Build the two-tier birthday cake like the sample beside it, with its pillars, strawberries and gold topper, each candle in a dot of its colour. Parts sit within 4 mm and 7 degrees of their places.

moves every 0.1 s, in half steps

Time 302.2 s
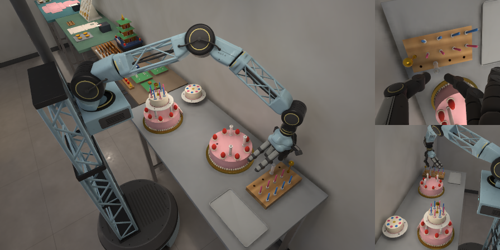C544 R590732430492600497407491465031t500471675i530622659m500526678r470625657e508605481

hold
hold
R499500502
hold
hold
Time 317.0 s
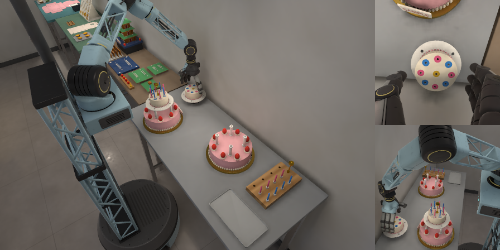C544 R493739600499600502441498581146t500414676i530583678m500583679r470583678e412588584

R501552498t500503501i500499500m500499500r500499500
R500546500t500498500i500498500e521528506
R500532500t500502500i500495500m500496500r500496500
R501522498t500503499i500496499m500497499r500496499
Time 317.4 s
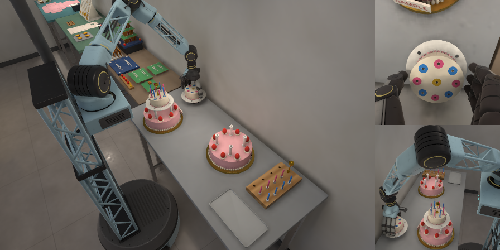C544 R493748600499600501441498581143t500416677i530581678m500582679r470582679e416594586

R498512499t500504499i500497499m500497499r500496499
Rt500501500i500501500m500501500r500501500
Rt500504501i500497501m500498501r500498501
Rt500499500i500499500m500498500r500499500
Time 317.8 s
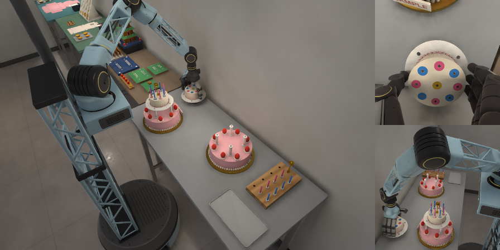C544 R493750600499600502441498581136t500420676i530578678m500579679r470579678e416595586

Rt500501500i500499500m500499500r500499500
Rt500505501i500497500m500498500r500497500
Rt500500499i500501500m500499500r500500499
Rt500502500i500499500r500499500
Rt500498499i500501500r500501500
Rt500500499i500498500m500499500r500498500
Rt500504500i500495500m500496500r500494500
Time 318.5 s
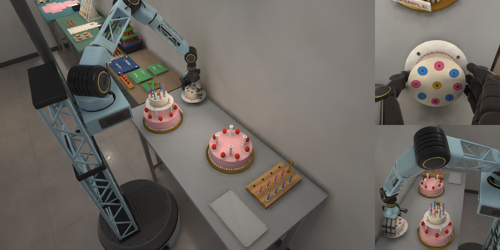C544 R493750600499600502441498581132t500421676i530576678m500577678r470576678e416595586

Rt500507500i500492500m500493500r500491500
Rt500510500i500490500m500490500r500490500
Rt500509500i500489500m500489500r500489500
Rt500508500i500489500m500489500r500489500
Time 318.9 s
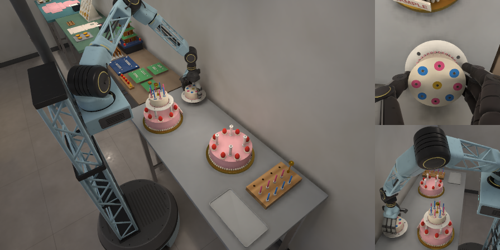C544 R493750600499600502441498581113t500430676i530564678m500566678r470563678e416595586

Rt500494500i500489500m500497500r500489500
Ri500489500m500501500r500489500
Ri500489500r500501500
Ri500488500r500503500
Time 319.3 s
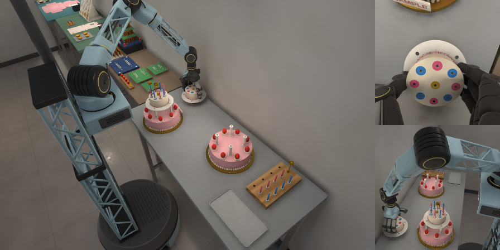C544 R493750600499600502441498581119t500423676i530553678m500566678r470557678e416595586

Rt500510500i500501500m500498500r500499500
Rt500514501i500501500m500496500r500495500
Rt500516501i500499500m500495500r500493500
Rt500511501i500494500
R500496500t500509501i500493500m500496500r500493500
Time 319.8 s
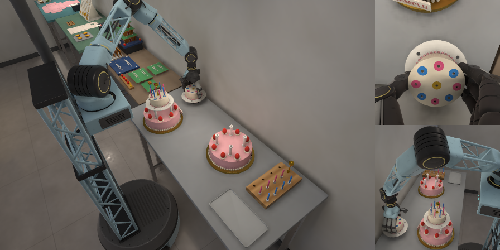C544 R493750600499600502441498581110t500430676i530555678m500564678r470557678e417595586

R500484500
R501468496
R509452472
R517444442
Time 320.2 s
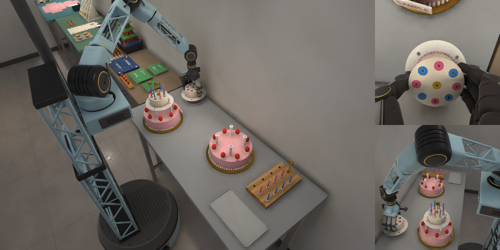C544 R493745599499600502441498581108t500431676i530554678m500563678r470556678e416591585

R528444415
R531450405499500502500
R533456399
R534460397499498502500
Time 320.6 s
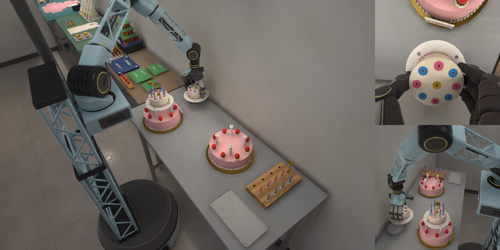C544 R499735581499600502441498581107t500432676i530554678m500562678r470555678e421581578

R536462396t500510500i500491499m500494500r500491499
R537464397
R537466397
R540468397
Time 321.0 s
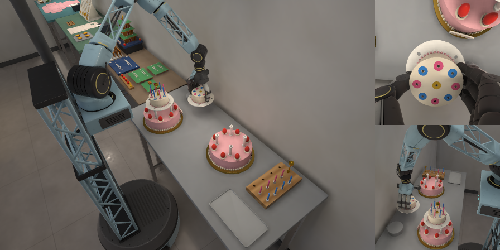C544 R505729562499600502440498580104t500433676i530552678m500560678r470554678e431573570

R543468396e553470455
R543468396500498500500
R543470399
R543472399
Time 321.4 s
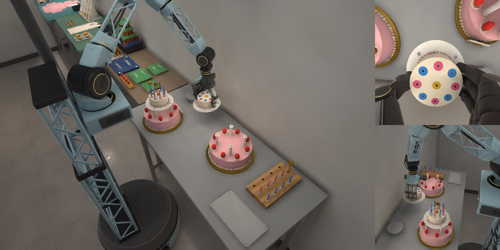C544 R515722539499600502439497580102t500434676i530551678m500559678r470553678e442567560

R546472399
R549472399498500499500
R549472399498498499500
R549476401
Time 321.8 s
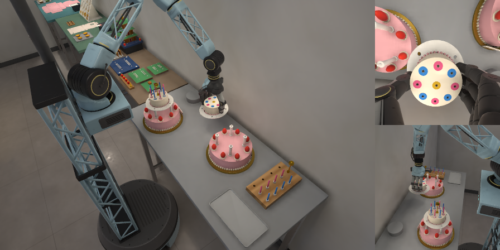C544 R524717519499600502439498579101t500434676i530550678m500559678r470552678e452565552

R550476400
R553478399
R555478401
R554482402
